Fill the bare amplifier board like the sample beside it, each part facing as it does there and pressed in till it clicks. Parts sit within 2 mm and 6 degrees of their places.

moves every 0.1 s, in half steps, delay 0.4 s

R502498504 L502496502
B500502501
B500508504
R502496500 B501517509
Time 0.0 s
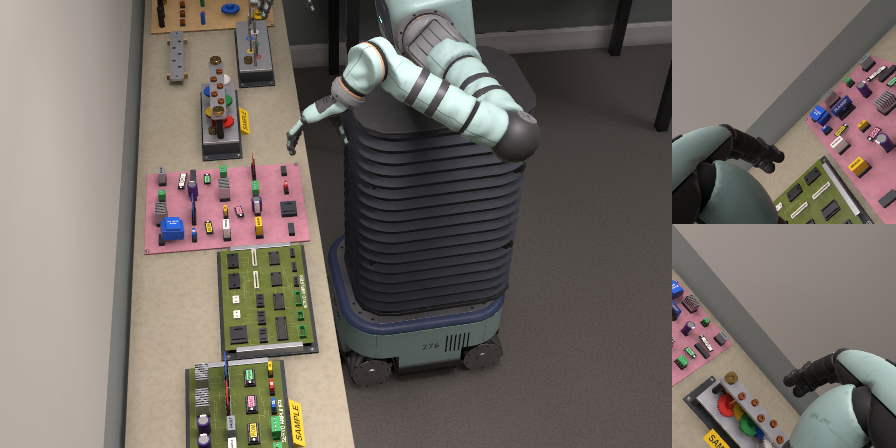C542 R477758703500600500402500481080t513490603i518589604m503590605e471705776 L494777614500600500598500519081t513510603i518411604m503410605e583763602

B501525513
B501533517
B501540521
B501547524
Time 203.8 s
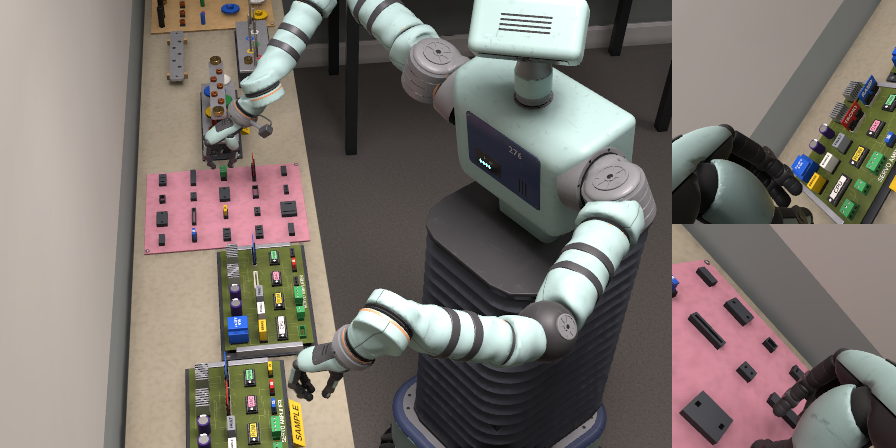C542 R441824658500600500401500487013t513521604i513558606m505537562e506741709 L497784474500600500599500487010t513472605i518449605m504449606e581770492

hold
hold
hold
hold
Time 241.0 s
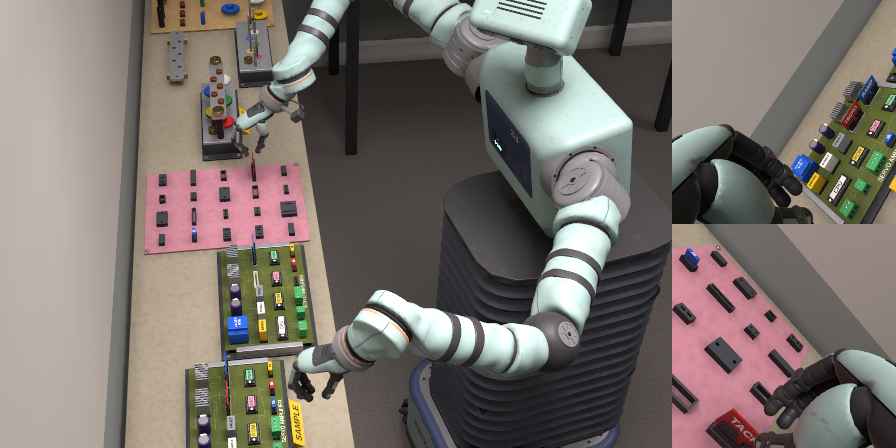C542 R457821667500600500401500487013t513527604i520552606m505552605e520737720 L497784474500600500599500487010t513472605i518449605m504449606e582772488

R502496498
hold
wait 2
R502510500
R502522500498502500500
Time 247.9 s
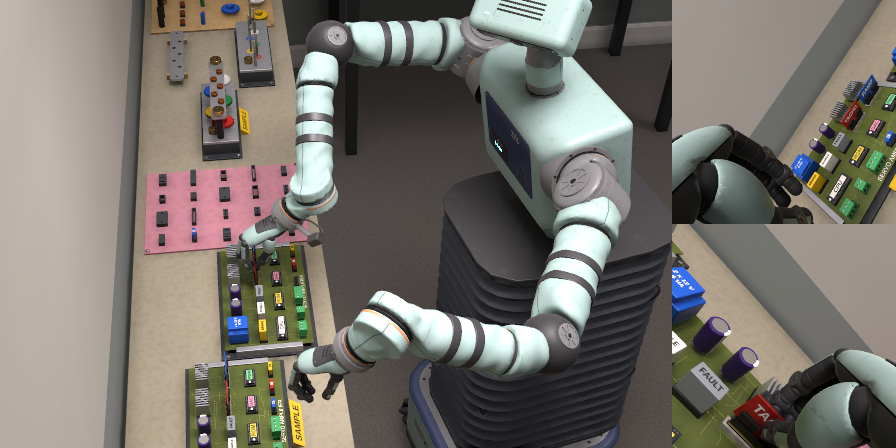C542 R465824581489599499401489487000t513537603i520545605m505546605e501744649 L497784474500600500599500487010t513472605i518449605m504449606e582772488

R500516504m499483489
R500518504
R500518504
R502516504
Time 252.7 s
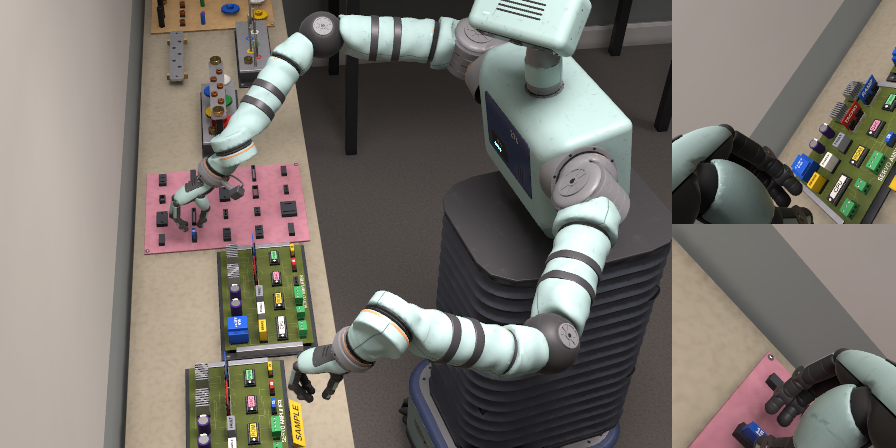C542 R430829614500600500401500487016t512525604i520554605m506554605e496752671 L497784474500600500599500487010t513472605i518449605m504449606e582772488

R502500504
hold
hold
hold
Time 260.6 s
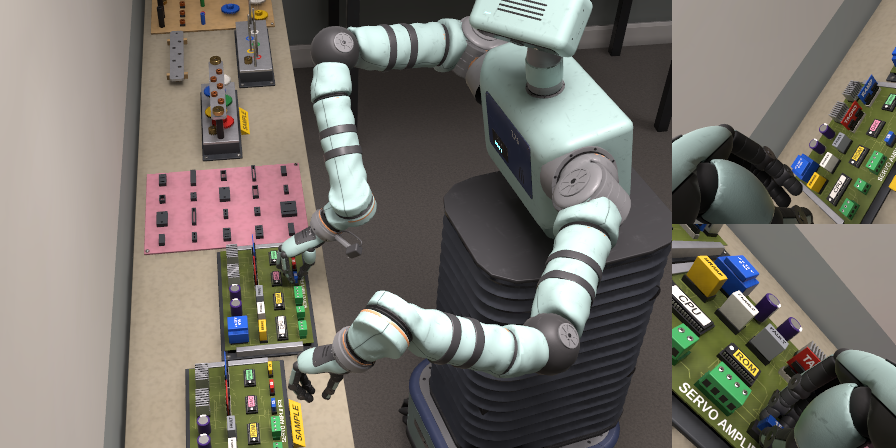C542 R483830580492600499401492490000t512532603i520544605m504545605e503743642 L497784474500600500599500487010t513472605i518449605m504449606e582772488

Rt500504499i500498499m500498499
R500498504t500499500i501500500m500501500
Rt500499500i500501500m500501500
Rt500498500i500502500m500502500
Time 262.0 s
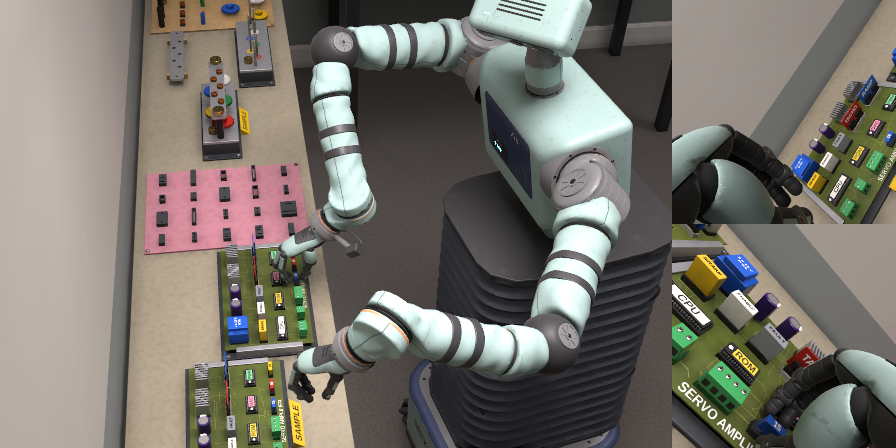C542 R483830580492600499401492490014t513525605i520553605m505552605e503743642 L497784474500600500599500487010t513472605i518449605m504449606e582772488

R498496502501496488500
hold
R502498504
Rt500504500i500497500m500498500
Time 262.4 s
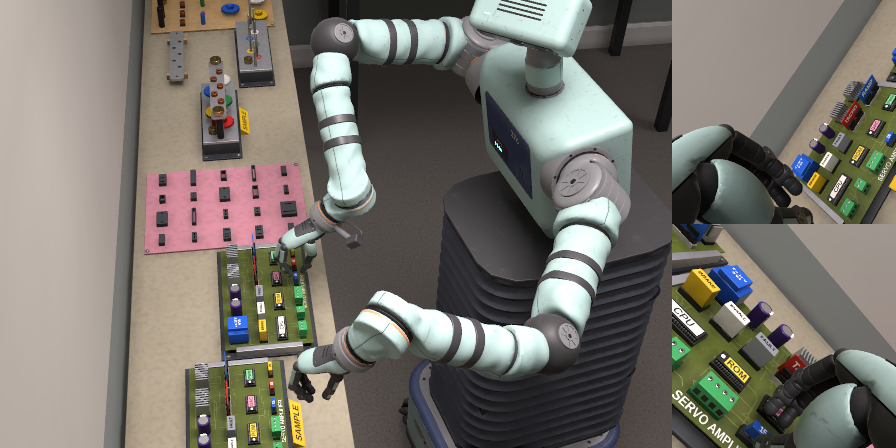C542 R484825580496600499401496489014t513526605i520553605m505553605e503740644 L497784474500600500599500487010t513472605i518449605m504449606e582772488

Rt500506500i500494500m500495500
Rt500506500
Rt500506500i500494500m500495500
Rt500506500i500494500m500495500
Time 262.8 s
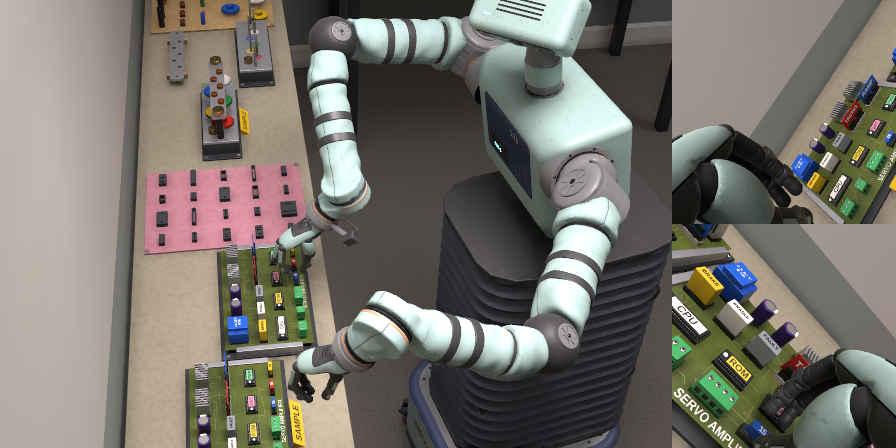C542 R484825580500600500401500488015t513525605i520553605m505553605e502740646 L497784474500600500599500487010t513472605i518449605m504449606e582772488

Rt500506500i500495500m500495500
Rm500495500
Rt500505498i499496498m500498499
Rt501507497i499496498m500497498
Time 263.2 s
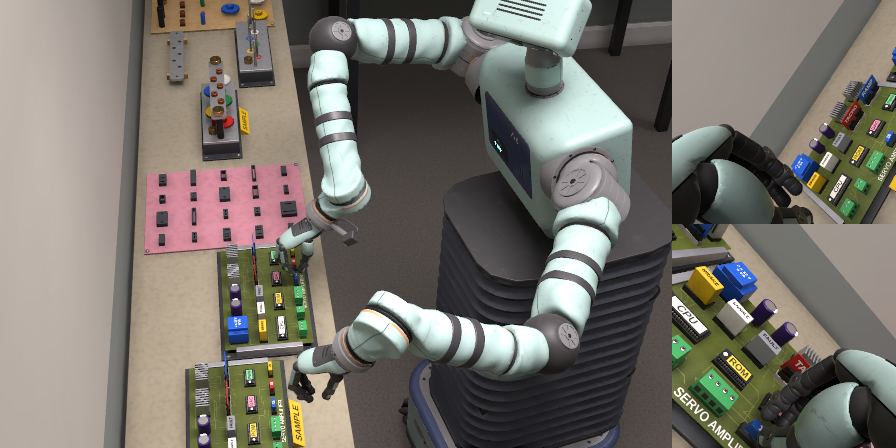C542 R484825580500600500401500488002t513532605i520546606m505547605e502740646 L497784474500600500599500487010t513472605i518449605m504449606e582772488

Rt500504498i499498499m500499499
Rt501505498i499498499m500498499
hold
R502500502
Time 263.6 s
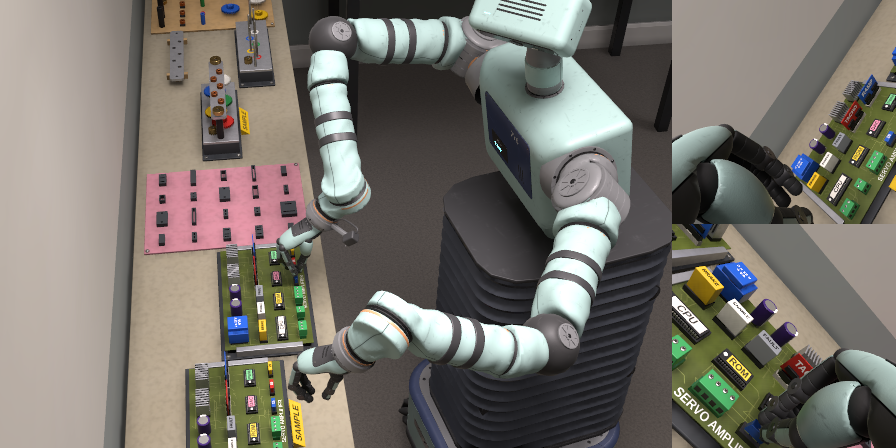C542 R484825580500600500401500488000t513536605i520542605m505543605e502740646 L497784474500600500599500487010t513472605i518449605m504449606e582772488

R504504502
R502510504
R500512504
R498514504
R498518504t501505499
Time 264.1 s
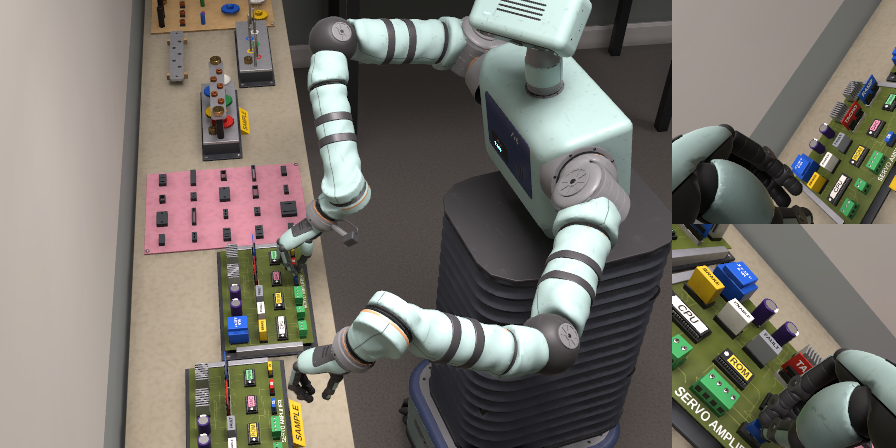C542 R484826580500600500401500488000t513537604i520543605m505543605e502741646 L497784474500600500599500487010t513472605i518449605m504449606e582772488

R500520504m500499500
R500520504t501508498i499498500m500498500
Rt502514495i499495499m500496499
Rt503518492i498494497m499494497
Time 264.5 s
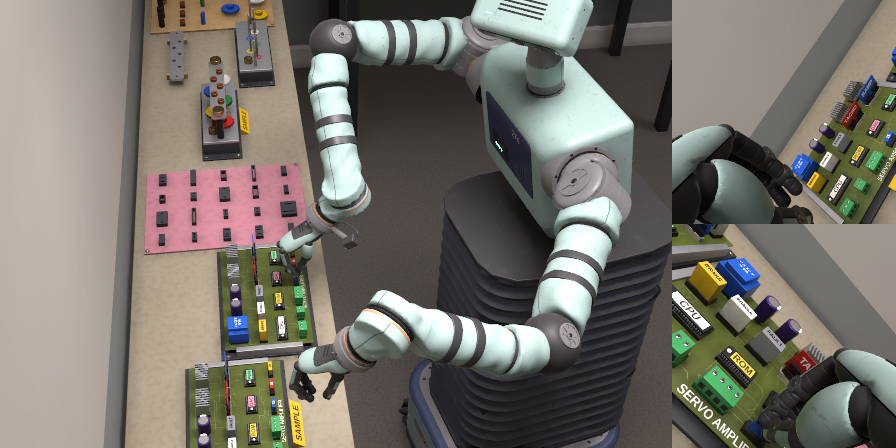C542 R484827580500600499401500488000t512536604i520541605m505543604e502742646 L497784474500600500599500487010t513472605i518449605m504449606e582772488

Rt502512496i499498499m500497499
R502520504i499498499
R502518506t503514494i499496498m500496498
R502506506t502510496i500499499m500498499
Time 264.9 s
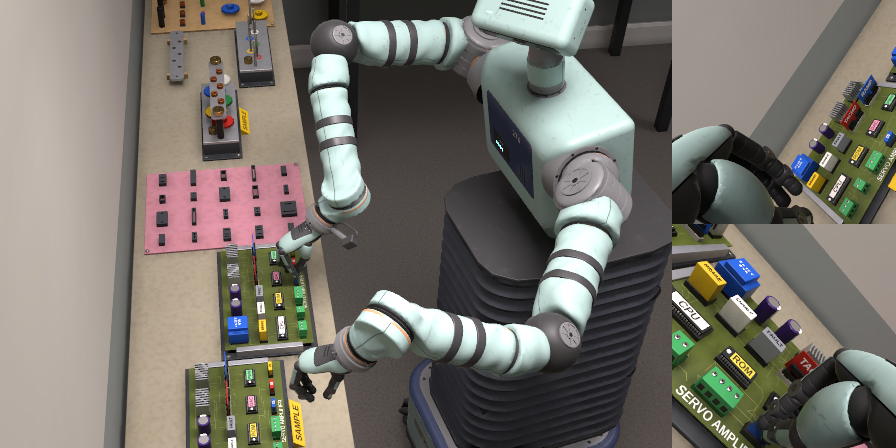C542 R483828580499600499401499488000t512536605i519539605m505542604e502742646 L497784474500600500599500487010t513472605i518449605m504449606e582772488

R502488506t501501499i501505501m500503501
R502460504t501494500i501507501m500505501
R506432506i500506500e505464516
R521418519m500503500
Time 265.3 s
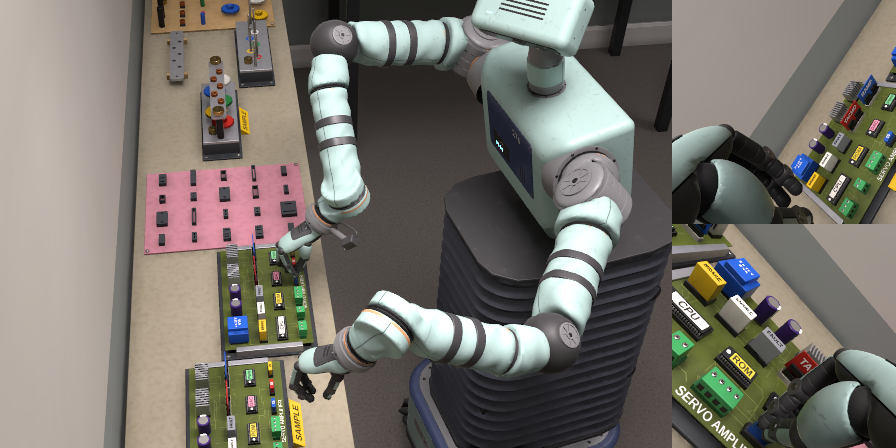C542 R483828580500600499401499488000t512537604i520539604m505542604e502743646 L497784474500600500599500487010t513472605i518449605m504449606e582772488

R534418532t500497500i499503500m500502500
R539430537t500492500i500507500m500507500
R537446538502500500500t500487500i500512500m500512500
R532460532t500483500i500516500m500516500
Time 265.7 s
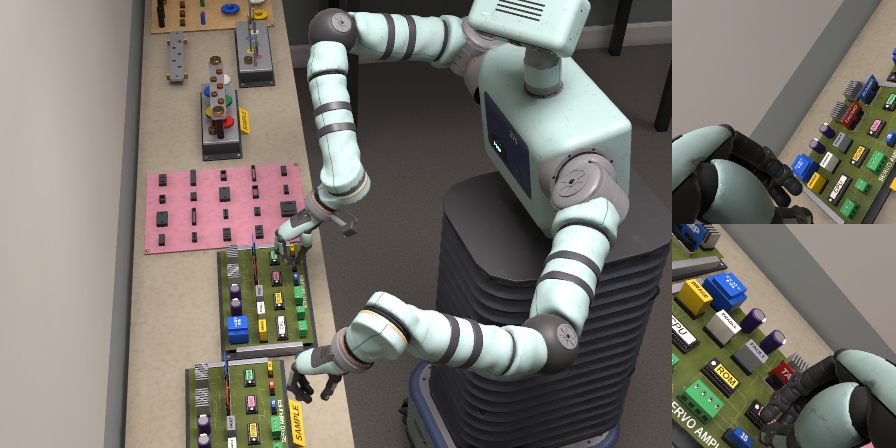C542 R484818581500600499401500488001t513533604i520546605m505546605e502737648 L496784474500600500599500487010t513472605i518449605m504449606e582772488

R526472524t500485500i500515500m500515500
R515484515t500490500
Ri500505500
hold
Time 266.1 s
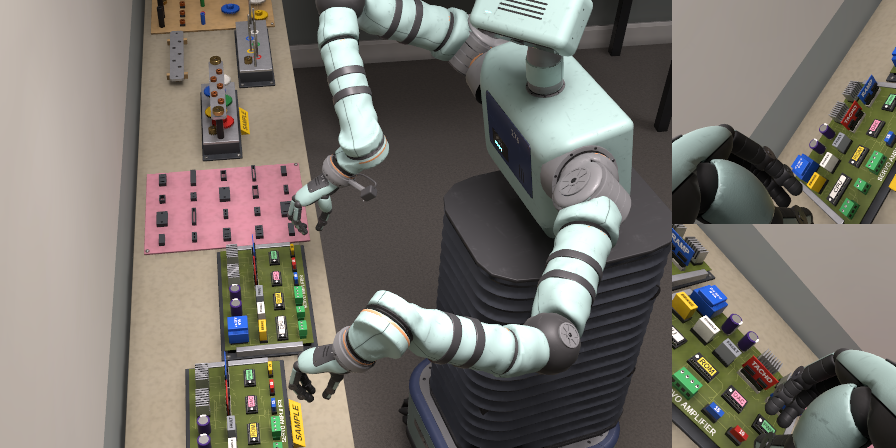C542 R492804588500600500401499487019t513523604i520555605m505555605e505725656 L497784474500600500599500487010t513472605i518449605m504449606e582772488

hold
hold
hold
hold
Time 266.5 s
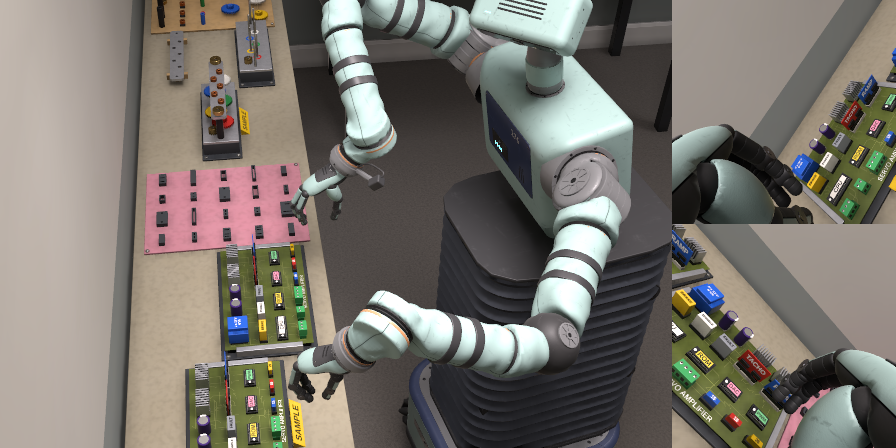C542 R495802590500600500401500487043t513511604i520568605m505568605e507722659 L497784474500600500599500487010t513472605i518449605m504449606e582772488

hold
hold
hold
hold
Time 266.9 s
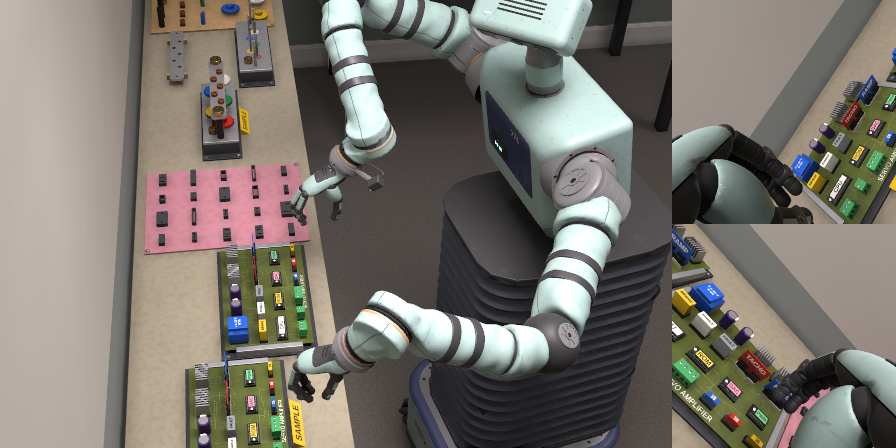C542 R495802590500600500401500487044t513511604i520568605m505568605e507722658 L497784474500600500599500487010t513472605i518449605m504449606e582772488

hold
hold
hold
hold
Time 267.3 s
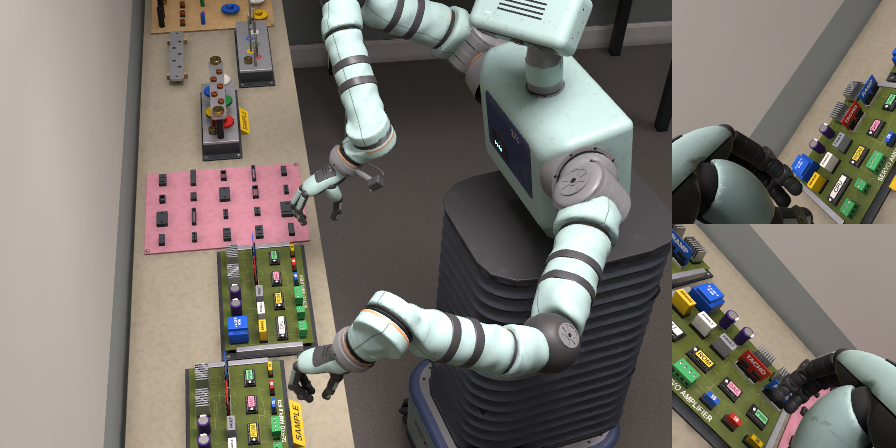C542 R495802590500600500401500487044t513511604i520568605m505568605e507722658 L497784474500600500599500487010t513472605i518449605m504449606e582772488

done
